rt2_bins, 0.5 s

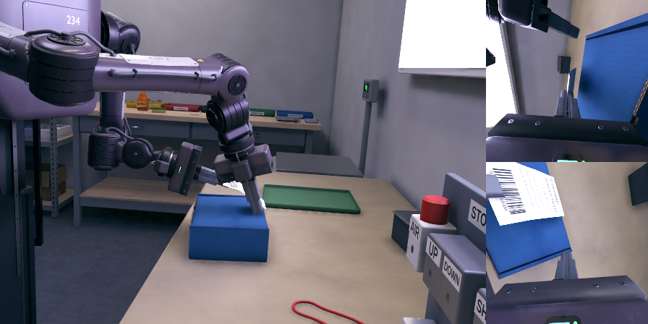R 525 164 123, 22 28 -93, 90 31 31, 0. L 406 236 142, 83 49 -27, -23 -14 -96, 0. Base. Camera 946 -698 408, -46 87 -20, 88 48 6

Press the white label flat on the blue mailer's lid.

0 130 139 127 127 129 132 255 115 120 127 128 128 128 255 128 128 128
